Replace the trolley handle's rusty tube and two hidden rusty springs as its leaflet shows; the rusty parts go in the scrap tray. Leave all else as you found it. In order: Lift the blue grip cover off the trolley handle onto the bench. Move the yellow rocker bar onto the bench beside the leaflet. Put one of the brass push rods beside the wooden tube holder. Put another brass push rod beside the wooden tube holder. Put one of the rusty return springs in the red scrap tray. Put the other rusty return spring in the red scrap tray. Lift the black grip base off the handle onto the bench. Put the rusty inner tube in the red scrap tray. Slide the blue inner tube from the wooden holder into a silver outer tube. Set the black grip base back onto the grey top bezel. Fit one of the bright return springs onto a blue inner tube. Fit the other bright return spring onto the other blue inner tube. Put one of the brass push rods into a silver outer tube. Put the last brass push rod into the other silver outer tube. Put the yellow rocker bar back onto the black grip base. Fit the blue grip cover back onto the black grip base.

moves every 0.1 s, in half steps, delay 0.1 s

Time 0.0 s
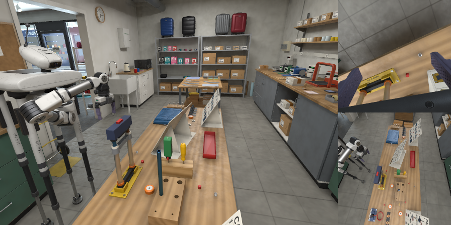C520 R401597504501600500542499591110e341565440

hold
R500496500
R500484500e500484500
R500468500e500466500
R500454500e500456500
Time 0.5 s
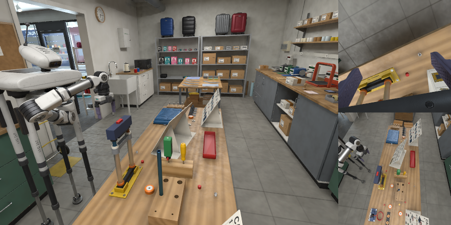C520 R401594504501600500542499591110e341564440

R500446500e501454503
R500452500e501456503
R500460500e500460500
R500464500e501462498
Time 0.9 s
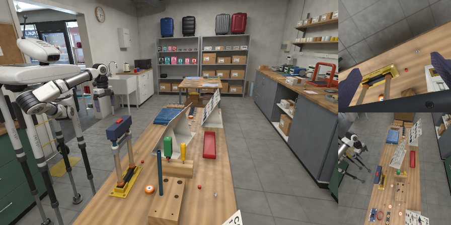C520 R401583504501600500542499591110e342554441

R500460500e500458500
R500458500e500458500
R500458500e500460500
R500468500e499464497
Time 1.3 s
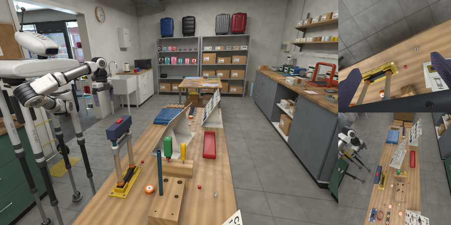C520 R401575504501600500542499591110e341546440

R500482500e499474497
hold
hold
hold
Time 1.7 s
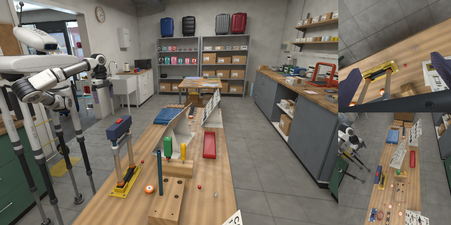C520 R401571504501600500542499591110e341540440

hold
hold
B502500495
B508500482
B515500465
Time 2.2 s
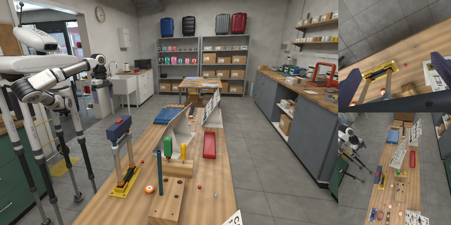C520 R401571502501600500543499590110e341540440

B521499450
B525499440
B527499437
B525499440
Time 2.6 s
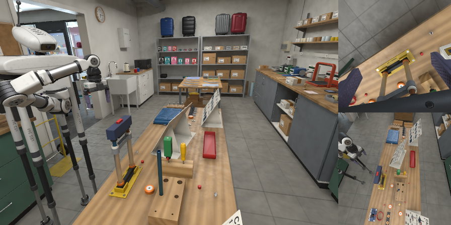C520 R401571478501600500556499583110e333540427

B521499449
B516499462
B509500479
hold
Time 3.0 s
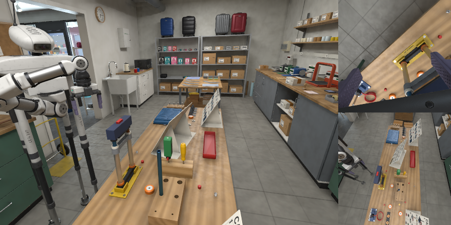C520 R398571455501600500567499574110e323540414

hold
hold
hold
hold
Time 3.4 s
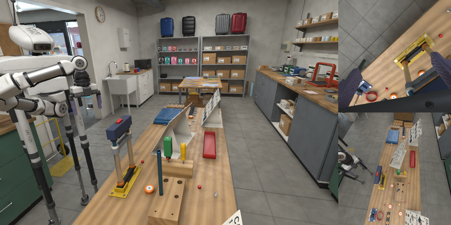C520 R398571456501600500567499574110e322540413

hold
hold
R514500502504508502480
R536500504510516502500
R563502507514524504500
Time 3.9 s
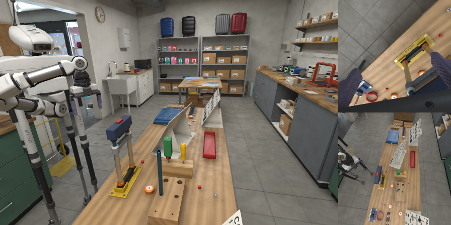C520 R399571456500600501569499573110e323540413

R583504510517528506500
R593506513517530506500e585506502
R595510514518532504500e587526499
R583512512520532505500e572526501
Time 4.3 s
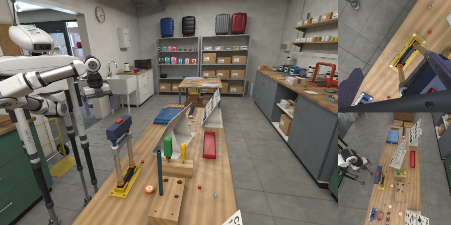C520 R415572458497599513582494557097e337539414

R570512511519532507500
R558512509518532504500
R549512509518532504500
R542512509518532504500
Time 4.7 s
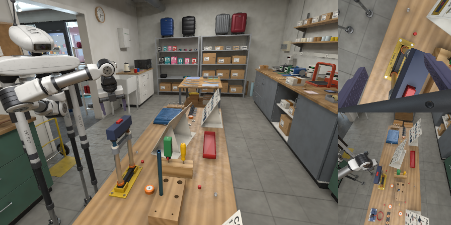C520 R431574460498596528593492535090e350543414

R536514508519532507500
R532514508519532507500
R530514507520532505500
R523514507518532504500
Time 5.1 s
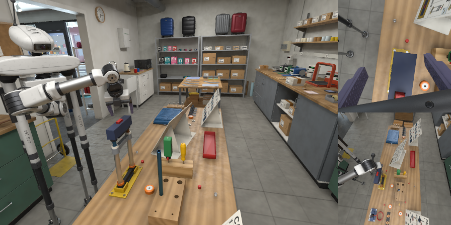C520 R439577462501591542599494511090e354547414

R520516505517532506500
R515516505517528506500
R511516505516524503500
R505516503510518502500e484508492
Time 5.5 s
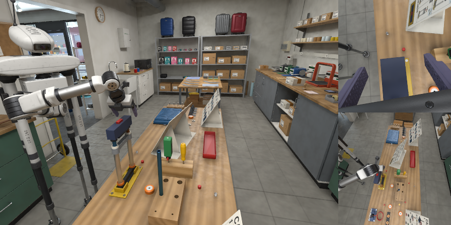C520 R444580463509585552599498487090e353551412

R500514500505510503500e488500497
Re495502497
hold
R502500501
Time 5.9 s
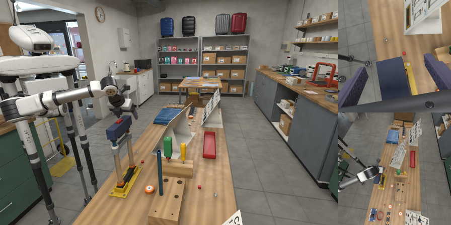C520 R444583463512582556598501478090e351553411

hold
R499504502
R493520506
R489538508501498498500
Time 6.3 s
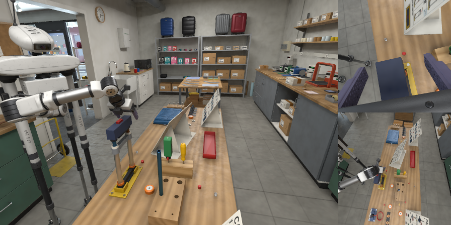C520 R444583463512582556598500479090e351553411

R492536507501496498500
R496526503500498500500
R500514500
hold
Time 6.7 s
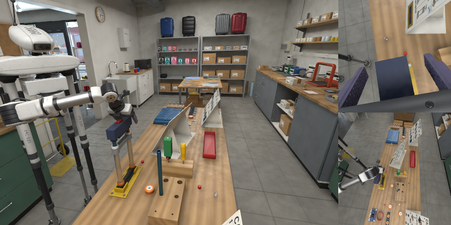C520 R443590465512582556598500480090e349556409

hold
R500502500500500500464
R500506500
R500510500
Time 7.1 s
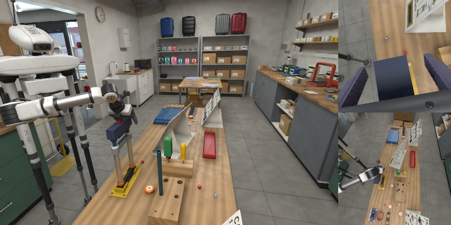C520 R443590465512582556598500480090e349556409

R500500500500500500500
hold
R501498503504500500500
hold
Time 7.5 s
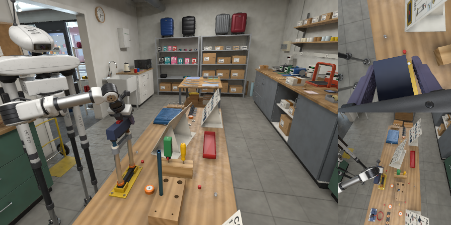C520 R443590465512583555598499480054e349556409

hold
hold
R500518500
R497534501
R497534501
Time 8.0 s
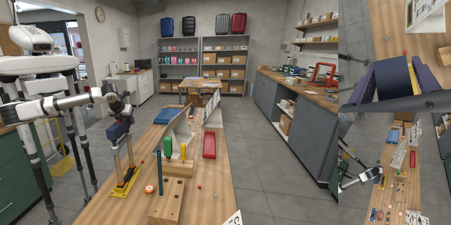C520 R443590465512582556598499480054e349557409

R502532501
hold
hold
R503526504513500500460
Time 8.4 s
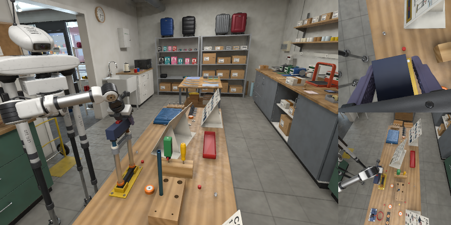C520 R442592464512585551598499480054e350555410

R503526504513500500460
R503526504513500500460
hold
R502524505515500500460
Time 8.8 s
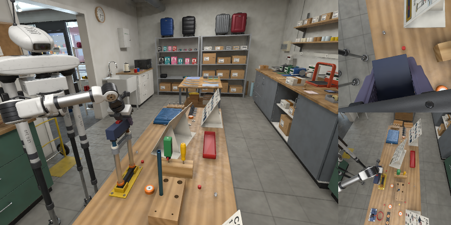C520 R442592464512585551598499480040e350555410

hold
hold
R503520504
R503516504
R502512505
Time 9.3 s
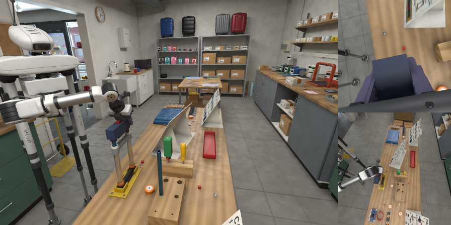C520 R442592464512585551598499480040e350555410

R502506505513500500500
R502496501506500501500
R501486498496500503500
R500486500
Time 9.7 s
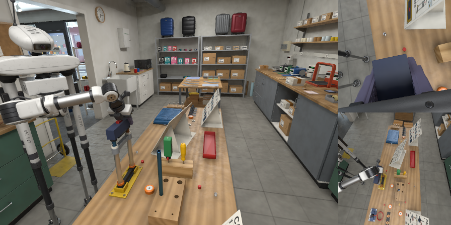C520 R443591464511584553598500480040e350555410

hold
hold
R501500498
hold
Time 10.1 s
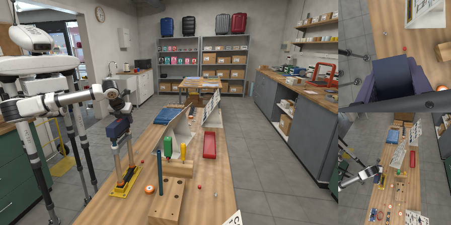C520 R443589464510585551598500480040e350553410

hold
R500476500
R502448501
R503426512498504499500
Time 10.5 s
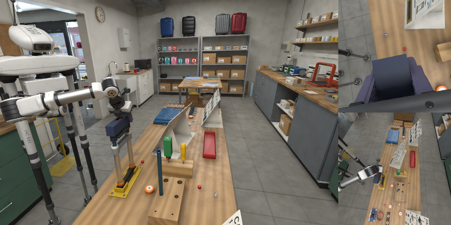C520 R443586464510585551598500480040e350553411

R505418531498508499500e516474514
R513440561500516500500e525484514
R521470587500524500500e533494513
R525494602500526500500e544504514
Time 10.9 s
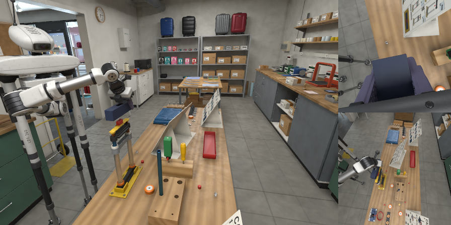C520 R445572474515586549596500471040e354547413

R526504605500526500500e549502518
R527512603500526500500e552502522
R528520601499526497500e554498527
R530528600499526497500e558500532
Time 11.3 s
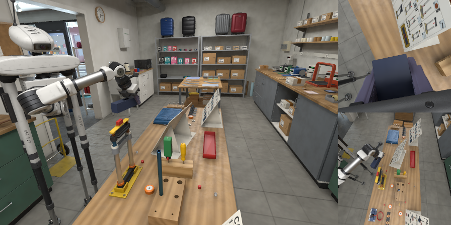C520 R450573496524586545588500453040e364547418

R530534596500526500500e561502535
R532540592500526500500e565508539
R533544590499526497500e564508543
R531550590499524497500e568514549
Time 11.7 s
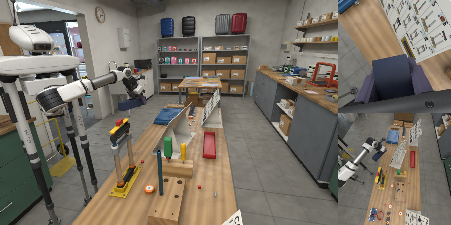C520 R457581517532586540578500437040e378548425

R531554585500524500500e568518554
R533560581500524500500e562510560
R534564578498524499500
R533568575498522499500
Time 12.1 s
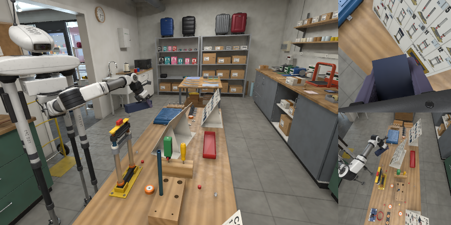C520 R464593535539586534565500424040e392550437

R531570572498520499500
R530576567499520497500
R530580563499520497500
R530582558500518500500
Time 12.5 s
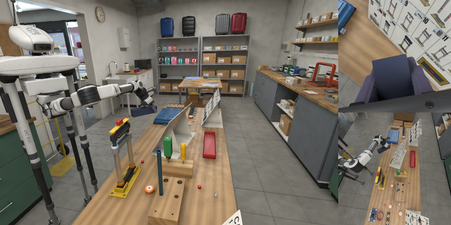C520 R471608551544586527553500415040e403552452

R529586556500518500500
R529590551498516499500
R527594546498514499500
R523596540498514499500
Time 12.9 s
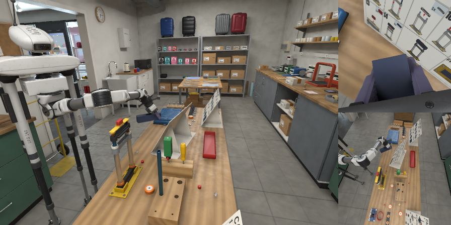C520 R477627564547586521542500409040e412560468

R522598534498512499500
R520602529500510500500
R517604521500508500500
R510598511499506497500
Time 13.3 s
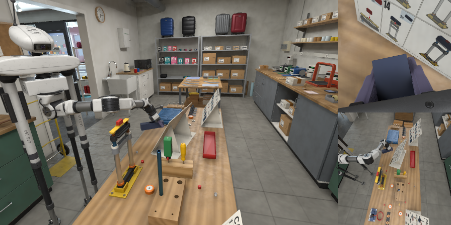C520 R481648571548586518534500406040e417572480

R506586505499506497500
R503564499
R502542496
R501520498
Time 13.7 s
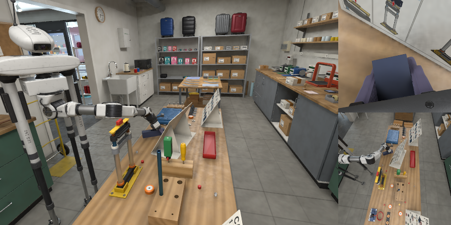C520 R483664573550585516531500405040e418583486

hold
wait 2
R499502497
R498506499
R500510500
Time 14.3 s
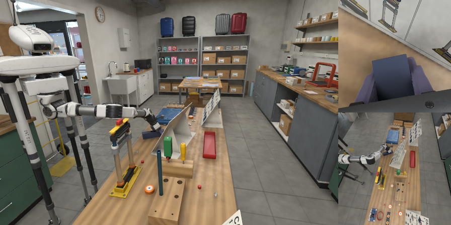C520 R483666573550585516531499405040e418585486

R500512500e500502504
R500512500e500502504
R500500500e500502500
hold
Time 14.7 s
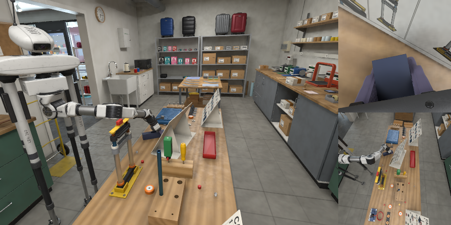C520 R483667573550585516531500405040e418585487

hold
hold
hold
hold
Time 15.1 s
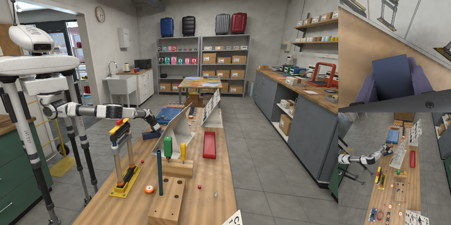C520 R483667573550585516531500405040e418586486

R500500500500500500514
R500500500499500502512
hold
R500500500500500500500
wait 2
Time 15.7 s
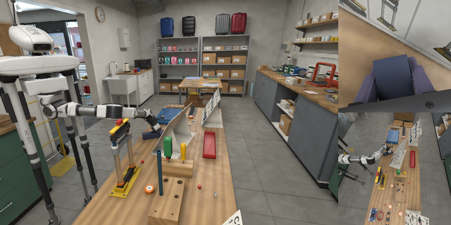C520 R483667573549586515531499405049e418585487

R500496500
R500474500
R499448497
R495420491498494504500
